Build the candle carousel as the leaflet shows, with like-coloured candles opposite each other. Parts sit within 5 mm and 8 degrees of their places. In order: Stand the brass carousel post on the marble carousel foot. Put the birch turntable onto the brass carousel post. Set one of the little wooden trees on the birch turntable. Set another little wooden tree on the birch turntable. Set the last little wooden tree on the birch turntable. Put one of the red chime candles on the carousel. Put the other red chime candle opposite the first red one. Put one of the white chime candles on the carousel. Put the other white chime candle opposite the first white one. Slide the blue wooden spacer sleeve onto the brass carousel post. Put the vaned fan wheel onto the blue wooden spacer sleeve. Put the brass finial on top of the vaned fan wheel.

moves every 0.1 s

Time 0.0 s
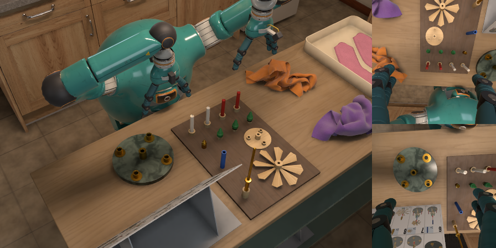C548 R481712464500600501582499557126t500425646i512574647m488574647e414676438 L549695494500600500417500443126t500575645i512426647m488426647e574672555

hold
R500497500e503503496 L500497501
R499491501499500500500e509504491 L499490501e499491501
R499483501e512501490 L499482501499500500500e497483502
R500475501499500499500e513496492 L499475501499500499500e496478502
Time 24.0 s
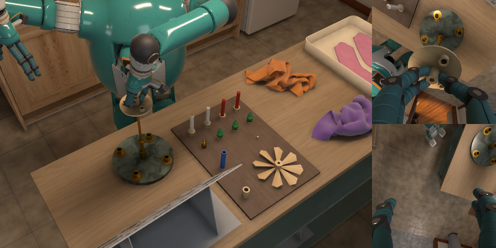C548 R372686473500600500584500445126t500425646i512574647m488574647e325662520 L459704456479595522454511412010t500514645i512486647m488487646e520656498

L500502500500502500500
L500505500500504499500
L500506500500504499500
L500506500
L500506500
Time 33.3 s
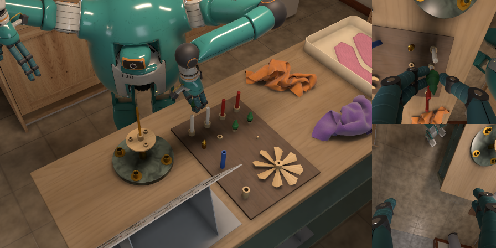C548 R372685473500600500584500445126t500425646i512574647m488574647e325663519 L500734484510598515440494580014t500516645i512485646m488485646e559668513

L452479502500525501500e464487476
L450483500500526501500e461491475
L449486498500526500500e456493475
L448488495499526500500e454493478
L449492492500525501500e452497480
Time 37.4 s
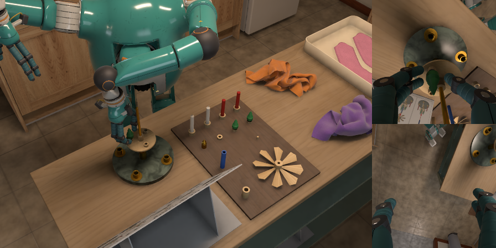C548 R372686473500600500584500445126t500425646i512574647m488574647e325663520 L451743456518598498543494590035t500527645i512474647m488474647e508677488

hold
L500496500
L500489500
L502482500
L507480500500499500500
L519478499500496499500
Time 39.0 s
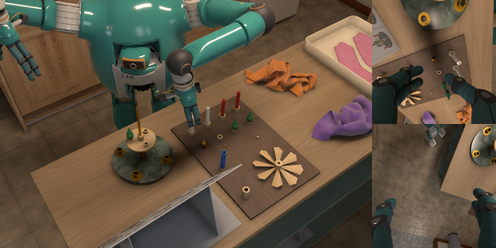C548 R372686473501600500584500445126t500425646i512574647m488574647e325663519 L503730465515598510476494597036t500527645i512474647m488474647e552668506

L546517521501476500500
L544520522501477499500
L542523524501478499500
L540526526500479500500
L538529526500481500500e527508536
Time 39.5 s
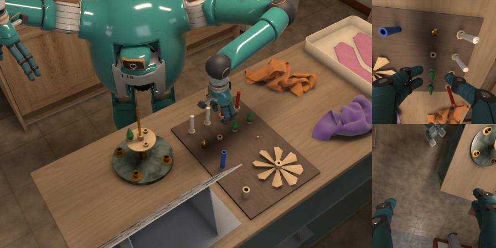C548 R372686473501600500584499445126t500425646i512574647m488574647e325663519 L526741478510598516438493578036t500527645i512474647m488474647e571673523

L533530525501484500500
L528530524501488500500
L520527519500492500500
L512519512500496500500
L506512506
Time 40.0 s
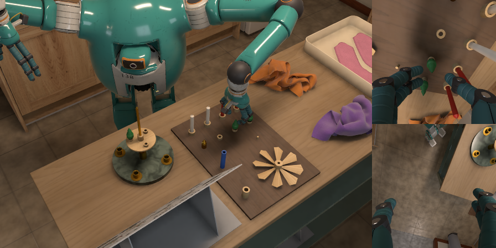C548 R372686473500600500584500445126t500425646i512574647m488574647e325663520 L540755490506598518424493565036t500527645i512474647m488474647e579678536

hold
L500501500
hold
hold
L499508501t500499500i500501500m500501500
L499517501t500495499i500504499m500504499
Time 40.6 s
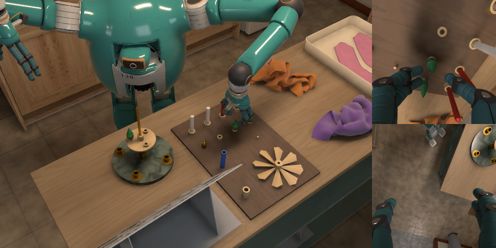C548 R372685473500600500584500445126t500425646i512574647m488574647e325663520 L540758490506598518424493565036t500527645i512474647m488474647e579678536

L500522501t500499500i500501500m500501500
L500521500t500496499i500504499m500504499
L500517500t500499500i500502500m500502500
L500512500t500497500
L500507500t500500501i500500501
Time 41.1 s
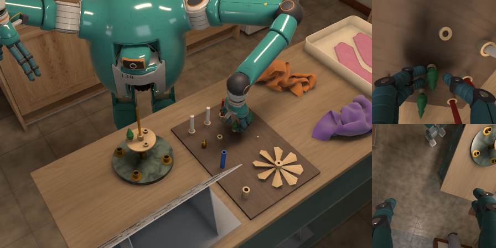C548 R372685473500600500584500445126t500425646i512574647m488574647e325663520 L540768490506598518424493565028t500523645i512478646m488478646e579682534

Lt500498500i500502500m500502500
Lt500501500i500500501m500500501
Lt500501500
Li500499500m500499500
hold
Lt500496501i500506500m500506500
Lt500496500i500505500m500505500
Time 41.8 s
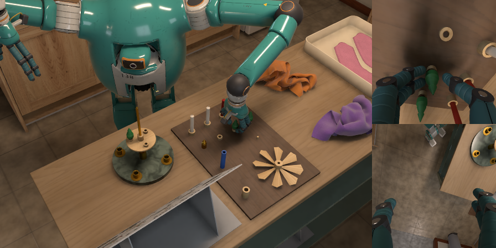C548 R372685473500600500584500445126t500425646i512574647m488574647e325663520 L540768491506598518424493565025t500522646i512480647m488480647e579682534

Lt500495500i500505500m500505500
Lt500495500i500506500m500506500
Lt500495500
Lt500500499i500502500m500501500
Lt500496498i500503498m500503498
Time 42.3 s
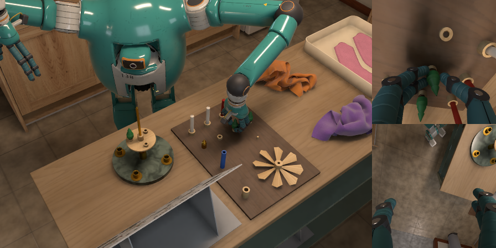C548 R372686473500600500584500445126t500425646i512574647m488574647e325663520 L540768490506598518424493565017t500518646i512484647m488484647e579682534

Lt500492496i500506497m500506497
Lt500488496i500508497m500509497
Lt500489496m500508497
L500495500
L500487500t500491497i500508497
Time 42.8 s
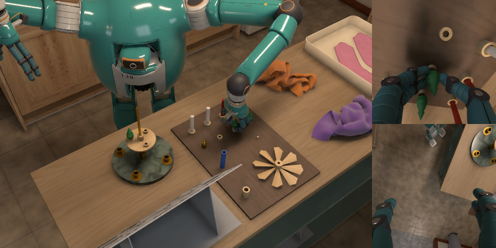C548 R372686473500600500584500445126t500425646i512574647m488574647e325663520 L540767490506598518424493565014t500516645i512485646m488484646e579682534

L496478497499499500500e498489502
L489472493499497499500
L479470487500495499500
L467472479500492500500
L459476475500490500500
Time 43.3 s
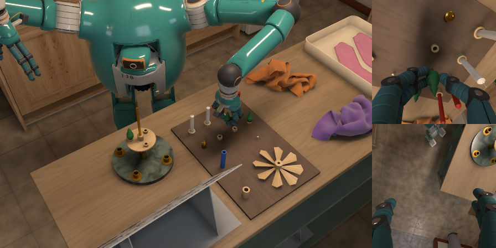C548 R372685473500600500584500445126t500425646i512574647m488574647e325663519 L529752483505598518418494557014t500516645i512485646m488484646e575677529

L456479473500488500500
L455483473500486500500e472493465
L453485472499485500500e468491466
L453487473499485500500e467494468
L453488473499485500500e465495470
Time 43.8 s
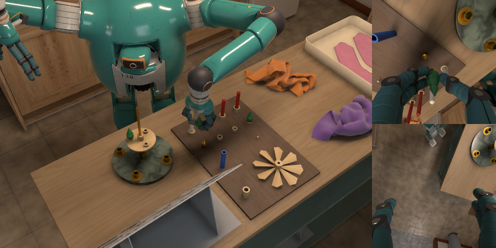C548 R372686473500600500584500445126t500425646i512574647m488574647e325663520 L504744469501598518406495534014t500516645i512485646m488484646e559673510

L453489473499485500500e463496472
L452489473499485500500e461497474
L452491475499486500500e459498476
L451491475499487500500e457498479
L452492477499489500500e456499482
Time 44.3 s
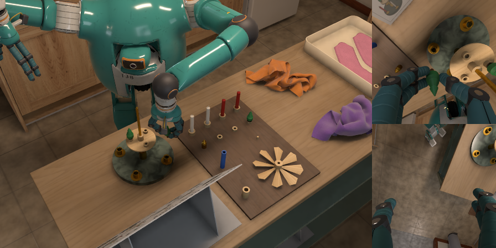C548 R372685473500600500584500445126t500425646i512574647m488574647e325663519 L478738454497599517400495508014t500516645i512485646m488484646e537672496

L455495480499491500500
L464497487499494501500
L475500495
L485501499
hold
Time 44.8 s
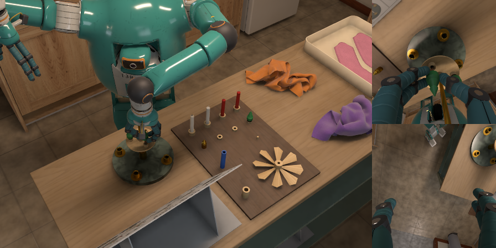C548 R372686473500600500584500445126t500425646i512574647m488574647e325663519 L463738450495599516400495501014t500516645i512485646m488484646e521673490

hold
hold
hold
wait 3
L501501500501500501500
L502502500503500502500
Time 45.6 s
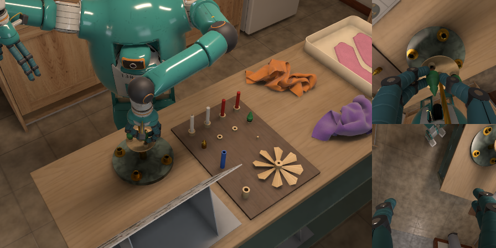C548 R372685473500600500584500445126t500425646i512574647m488574647e325663520 L463738450494598516400494501014t500516645i512485646m488484646e521673490

L502503500503500503500
L501504500503500503500
L500505500502500502500
L500505500
L500505500
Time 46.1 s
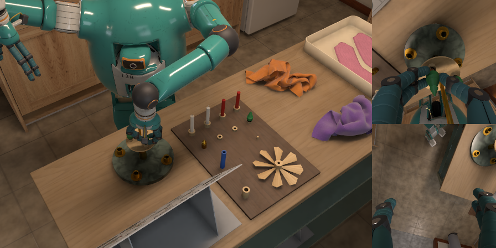C548 R372686473500600500584500445126t500425646i512574647m488574647e325663520 L464740450491598520400490501014t500516645i512485646m488484646e522676490

L500506500
L500506500
L500506500
L500504500
hold
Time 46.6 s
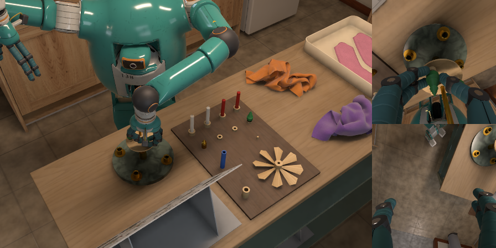C548 R372686473500600500584500445126t500425646i512574647m488574647e325663520 L464743450491598520400490501014t500516645i512485646m488484646e523678489

hold
L500500500
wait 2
Lt500496499i500504499m500505499
Lt500501500i500501500m500501500
Lt500501500i500498500m500498500
Lt500502500i500497500m500497500
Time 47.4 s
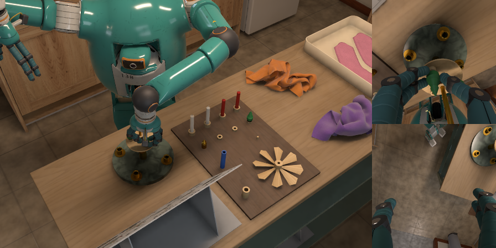C548 R372685473500600500584500445126t500425646i512574647m488574647e325663520 L464743450491598520400490501017t500518645i512484647m488484647e523678489

Lt500503500i500496500m500496500
Lt500508500i500491500m500492500
Lt500508500m500492500
hold
Li500497500
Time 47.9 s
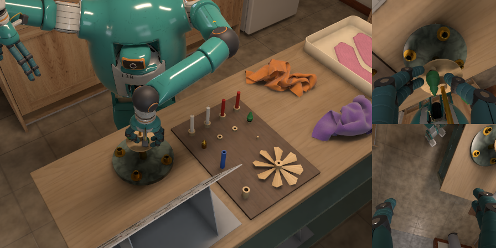C548 R372686473500600500584500445126t500425646i512574647m488574647e325663520 L464743450491598520400490501034t500526645i512475647m488475647e523678489

hold
L500496500t500501500
L500489500
L501478501
L504470502500499500500
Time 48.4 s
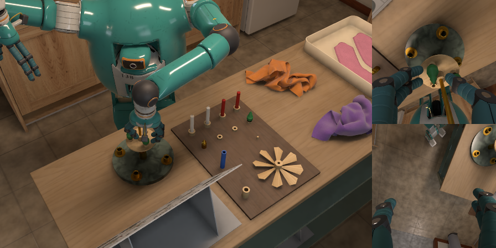C548 R372686473500600500584500445126t500425646i512574647m488574647e325663520 L464736450491598520400490501037t500528645i512474647m488474647e523675490

L510467504500497500500
L519470507500494500500
L531477511500492500500e530482516
L541486515500490500500
L547494518500487499500
